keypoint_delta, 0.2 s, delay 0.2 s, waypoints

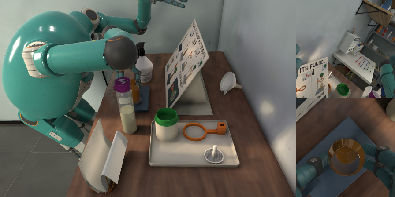R -100 523 784, 28 92 -26, -67 0 -74, 45, tips 0 -31 145, 12 31 146, -12 31 146. L 67 200 928, 41 -4 -91, -82 -45 -35, 126, tips 0 75 145, 12 -74 147, -12 -74 147. Camera 613, -4 60 80, 100 7 0

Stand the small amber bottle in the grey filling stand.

R499501501513500511490500485t500491500i500509500m500509500 L500500500498503499500499500
